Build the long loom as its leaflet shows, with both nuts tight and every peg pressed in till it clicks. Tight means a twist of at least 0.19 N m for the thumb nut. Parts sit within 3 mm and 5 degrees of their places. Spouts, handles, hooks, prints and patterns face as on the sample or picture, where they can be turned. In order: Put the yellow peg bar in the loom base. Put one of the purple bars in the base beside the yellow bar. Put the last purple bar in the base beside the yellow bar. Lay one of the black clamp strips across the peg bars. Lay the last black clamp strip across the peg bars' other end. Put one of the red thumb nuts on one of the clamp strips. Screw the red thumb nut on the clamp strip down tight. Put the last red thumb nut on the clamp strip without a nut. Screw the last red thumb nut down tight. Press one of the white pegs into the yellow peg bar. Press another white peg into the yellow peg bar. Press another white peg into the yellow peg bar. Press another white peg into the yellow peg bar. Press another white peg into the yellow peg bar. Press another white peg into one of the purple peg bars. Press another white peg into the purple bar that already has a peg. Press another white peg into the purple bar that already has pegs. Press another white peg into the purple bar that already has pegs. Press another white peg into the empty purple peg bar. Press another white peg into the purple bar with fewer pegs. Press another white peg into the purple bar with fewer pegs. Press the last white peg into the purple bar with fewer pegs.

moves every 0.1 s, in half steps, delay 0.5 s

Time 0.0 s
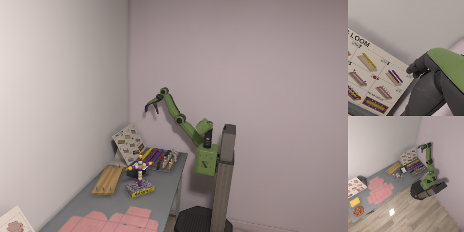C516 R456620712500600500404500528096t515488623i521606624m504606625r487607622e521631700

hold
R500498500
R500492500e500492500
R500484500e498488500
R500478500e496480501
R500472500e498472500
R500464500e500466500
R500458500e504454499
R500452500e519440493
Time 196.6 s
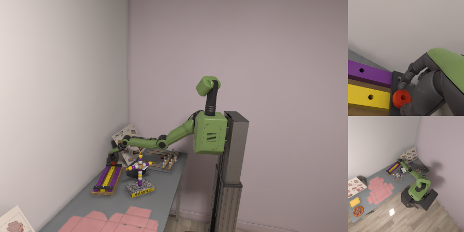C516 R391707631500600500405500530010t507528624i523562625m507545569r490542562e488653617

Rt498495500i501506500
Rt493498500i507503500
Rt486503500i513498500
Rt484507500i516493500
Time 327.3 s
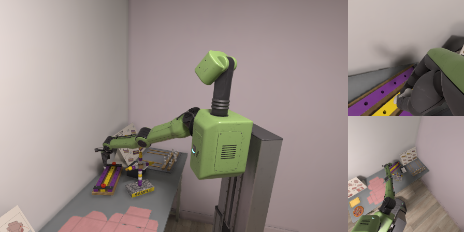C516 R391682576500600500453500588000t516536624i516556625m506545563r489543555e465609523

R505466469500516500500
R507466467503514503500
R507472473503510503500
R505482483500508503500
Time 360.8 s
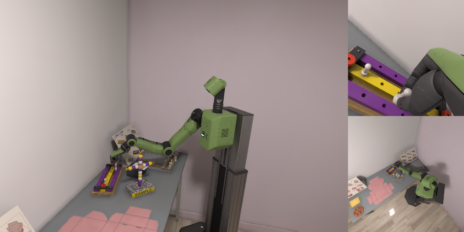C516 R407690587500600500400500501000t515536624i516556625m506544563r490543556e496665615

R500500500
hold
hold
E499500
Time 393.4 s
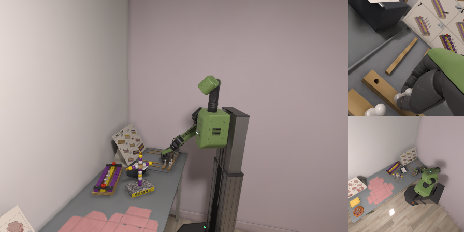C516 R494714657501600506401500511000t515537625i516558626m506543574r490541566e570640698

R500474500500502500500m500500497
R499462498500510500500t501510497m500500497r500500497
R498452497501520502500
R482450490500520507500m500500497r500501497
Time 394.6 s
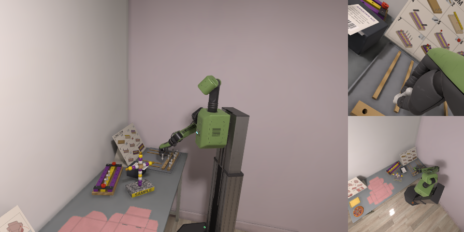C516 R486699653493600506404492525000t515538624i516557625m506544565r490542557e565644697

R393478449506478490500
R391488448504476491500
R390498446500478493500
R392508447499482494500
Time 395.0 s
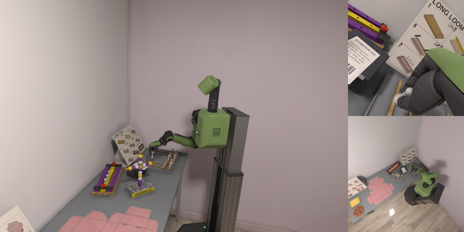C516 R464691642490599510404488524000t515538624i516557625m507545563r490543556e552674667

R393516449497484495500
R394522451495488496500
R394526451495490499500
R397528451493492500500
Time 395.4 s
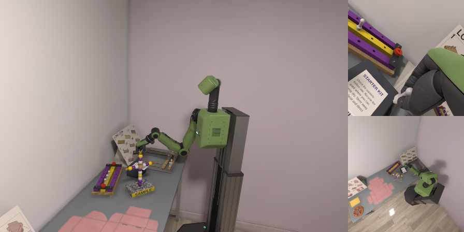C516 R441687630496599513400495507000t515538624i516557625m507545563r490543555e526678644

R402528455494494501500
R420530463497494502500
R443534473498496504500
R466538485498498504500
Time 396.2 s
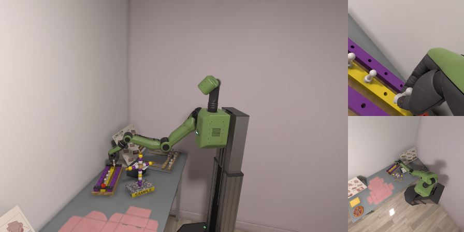C516 R397696608502600507401502489000t515538624i516557625m507545563r490543555e491658621

hold
hold
R501500502
hold
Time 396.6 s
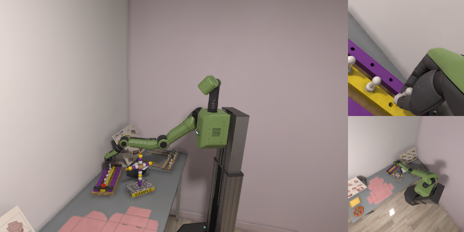C516 R392703606500600506401501487000t515538624i516557625m507545563r490543555e488654619

R503502501499500503500
R505504501499500505500
R507506500500500507500
R507506500500500507500
R504512500
R500514500
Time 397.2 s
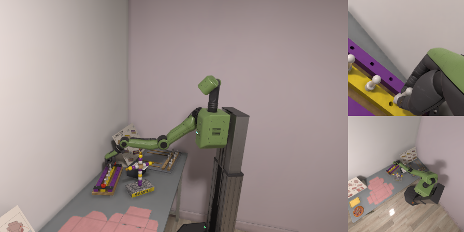C516 R392703606500600505401501488000t515538624i516557625m507545563r490543555e488654619

hold
hold
hold
hold
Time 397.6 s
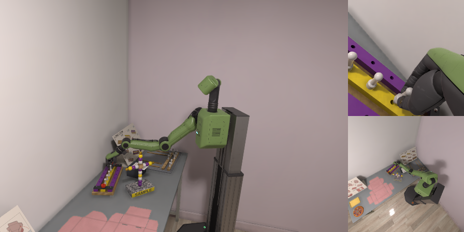C516 R393704606495600505401496488000t515538624i516557625m507545563r490543555e491658620

hold
hold
R502502499
hold
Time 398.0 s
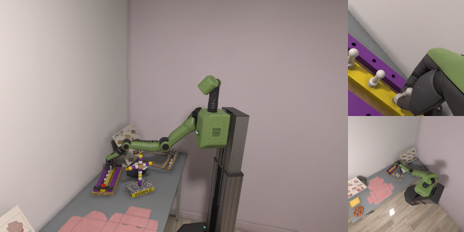C516 R393706606495600505401495488000t515538624i516557625m507545563r490543555e492659620

hold
R500506500
R499510498
R502514499
R502520499i502489496
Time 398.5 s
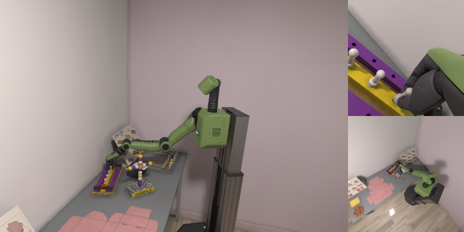C516 R393706606495600505401495488000t515538624i516557625m507545563r490543555e492659620

R503528501
R501532502501500497500
R503536501
R503538501
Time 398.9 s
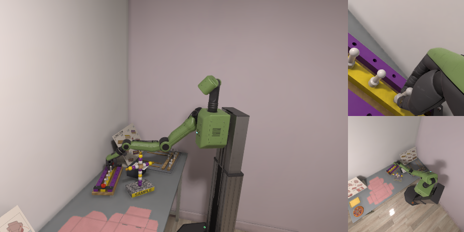C516 R393707606494600505401495488000t515538624i516557625m507545563r490543555e492658620

R503534501501500497500
hold
hold
R504518502
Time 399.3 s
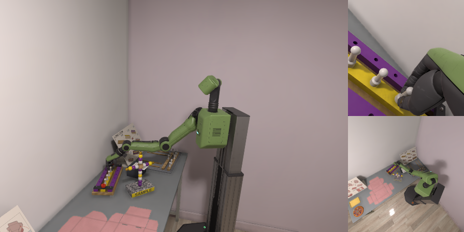C516 R393709606494600505401494487000t515538624i516557625m507545563r490543555e491658620

R503506501t501509498i501493498
R503498501t500502499i500497499
R503494501t500499500i500501500
Rt500497500i500501500
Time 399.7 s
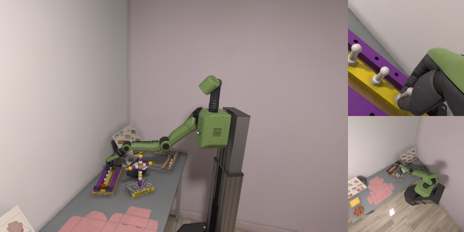C516 R393709606493600504401494487000t514537624i516556625m507545563r490543555e491658620

Rt500496500i500502499
Rt500495500i500503499
hold
R500496500t500497500m500500501r500500501
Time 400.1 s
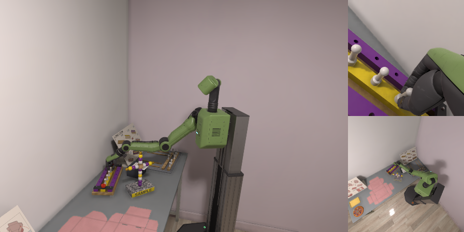C516 R393709606495600505401496487000t514537624i516558625m507545563r490543555e492659620

R500482500t500498500i499501501m500500502r500498505
R500468500i499501501m500499507r500499505
R502462499500502500500t501499500i500501500m500499505r500499505
R505462504i500501500m500499507r500499506
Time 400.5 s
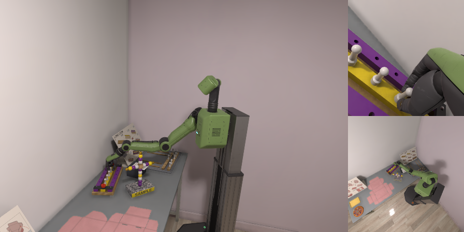C516 R393709606495600505401496487004t514534624i516561625m507545562r490543555e491659620

R519466521498510497500m500500505
R536474542494520494500m500500505
R556484564493528492500
R573492580493536492500r500500501
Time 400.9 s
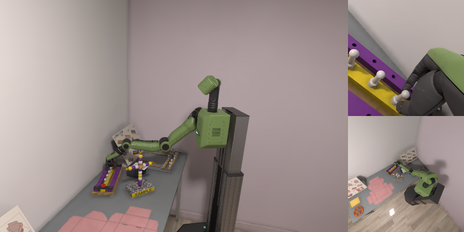C516 R393705606495600505401496487008t514531624i515563625m507544565r490541559e492659620

R580496585493540492500
R583496586495542491500
R588498583496542493500t500499500
R592498578498542497500
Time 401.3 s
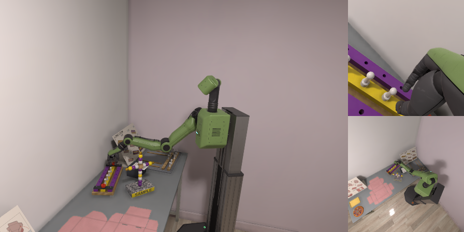C516 R397697611497600503400497495009t515530624i515564625m507544572r490540565e494661623

R596498573499542498500
R601500569502540499500
R605502564502538499500
R605502557503538501500
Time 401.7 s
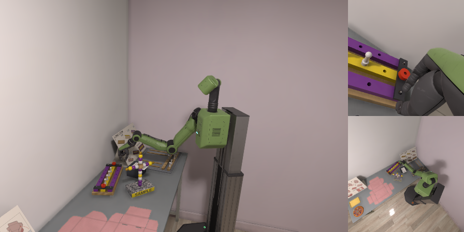C516 R414696628503600498403503525009t515530624i515564625m507544574r490540566e506670636

R599502551504534502500
R589502545505530501500
R567502535504522500500
R541502522503516498500
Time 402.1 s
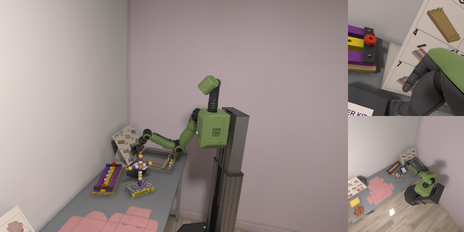C516 R436696644503600496415504553010t515529624i515565625m507544574r490540566e522674652

R520502511502508499500
hold
hold
hold
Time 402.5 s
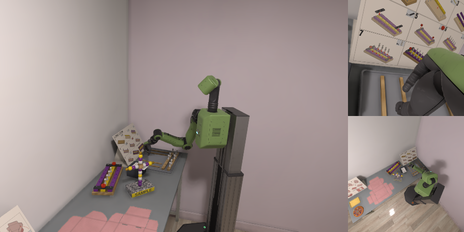C516 R457696656500600499432501573010t515529624i515565625m507544574r490540566e538672667

B499500496
B498500484
B497500466
B495500450
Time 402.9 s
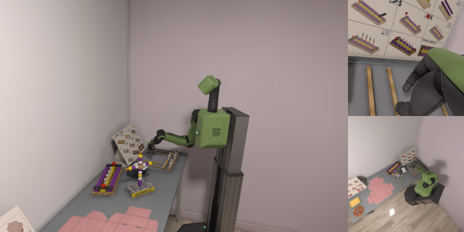C516 R463696659500600500437500578010t515529624i515565625m507544574r490540566e543671671

B494500440
R503500500 B494500435
B494500436
B494500443
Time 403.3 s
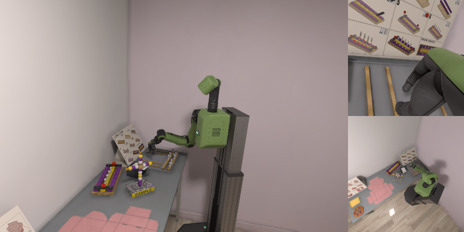C516 R464696661500600500438500579010t515529624i515565625m507544574r490540566e544671672

B495500454
B497500469
B498500487
R496500499
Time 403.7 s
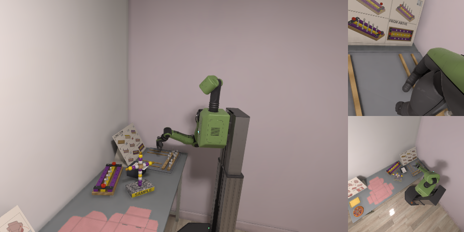C516 R481696680500600500453500588010t515529624i515565625m507544574r490540566e562671677

hold
hold
hold
hold
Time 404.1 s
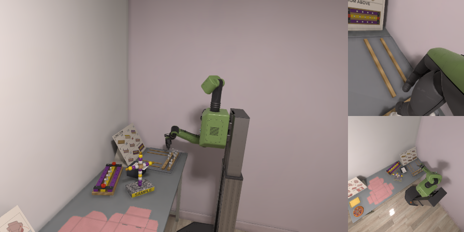C516 R497696692500600500465500594010t515529624i515565625m507544574r490540566e577671678

R506506500
R513516500
R519524503
R523528504500498500500
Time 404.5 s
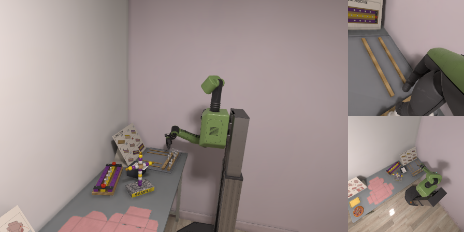C516 R498696693500600500466500594010t515529624i515565625m507544574r490540566e577671678

R517526501500496500500
R510522501500496500500
R503512500
R500504500
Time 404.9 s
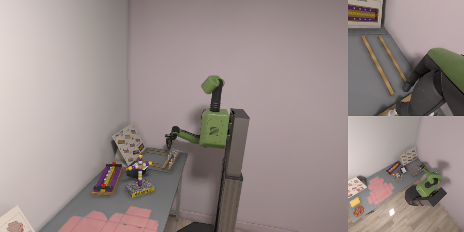C516 R499698693500600500466500594010t515529624i515565625m507544574r490540566e579670678

hold
hold
hold
hold
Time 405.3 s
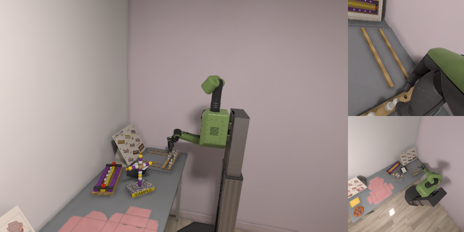C516 R503703693500600500464500593010t515529624i515565625m507544574r490540566e585669679

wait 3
R500510500500494500500
R501520498500490500500
R501530498500486500500
R500538497500482500500t500503500i500496500
R501534498500484500500t500504500i500495500
R500524500500490500500i500495500
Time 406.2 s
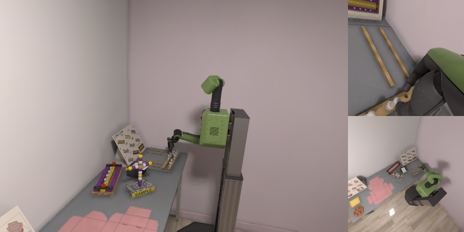C516 R503704693500600500464500593010t515529624i515565625m507544574r490540566e585669679

R500512500500494500500t500503500i501495500
Rt500503500i501495500
R500500500t500503500i501495500
Rt500503500i501495500
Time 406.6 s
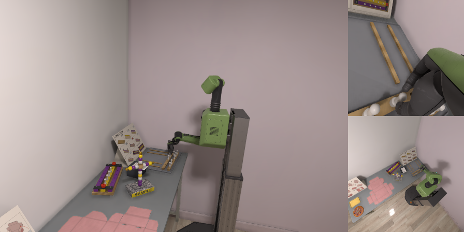C516 R503710693501600500454500589009t515530624i515564625m507544574r490540566e589669678

Rt500501500i500497499
Rt501505498i501493497m500500499r500500498
Rt501510496i501489495m500500497r500500497
Rt501511496
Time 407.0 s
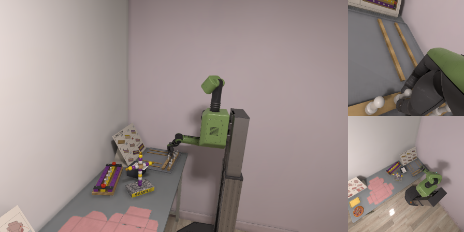C516 R503714693501600500449500586002t515534624i516558626m507544574r490540566e590669677

R500498500m500500497r500500497
R500488500500506500500m500500497r500500497
R498476499499510502500m500500497
R498464499500514500500m500500497r500500497
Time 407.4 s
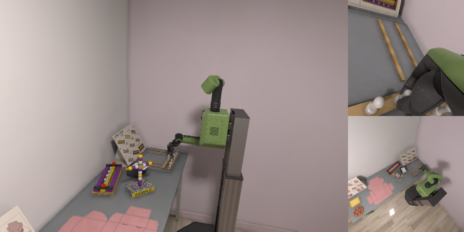C516 R503714693501600500450500586000t515534624i516556626m507544574r490540566e590669677

R498456499500518500500
R494452498500518500500m500500497r500501497
R485450496500514500500
R459450489500498500500
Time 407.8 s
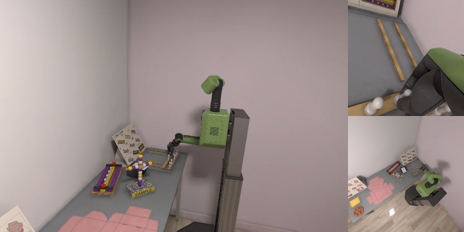C516 R503713693501600500451500587000t515535624i516555625m507544570r490540562e590669677

R435456484500482500500t502510497m500501497r500501498
R426464482498474499500
R429470482500474500500
R446478486500478500500
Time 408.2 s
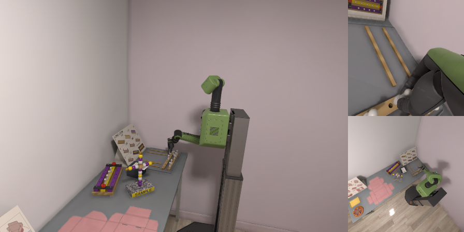C516 R503704693500600500462500593000t515535623i516555625m507544567r490541559e585669679

R465486491500486500500
R484492494
R496498499500498500500
R500500500
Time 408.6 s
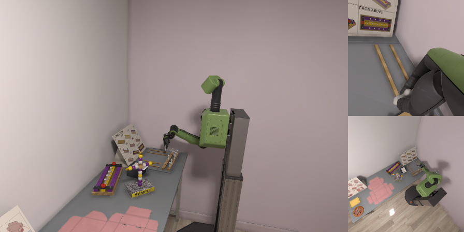C516 R491694690500600500454500589000t515535624i516555625m507545563r490542556e571673675

hold
B500500501
B501500509
B503500525
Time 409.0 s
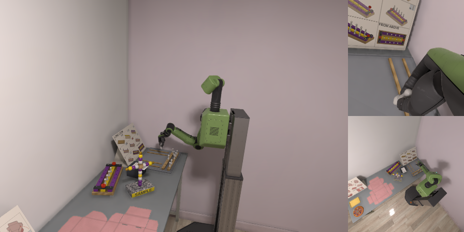C516 R482691688500600500444501583000t515535624i516555625m507545563r490542556e563674672

R497500497 B504500543
B506500556
B507500563
B507500565
B506500561
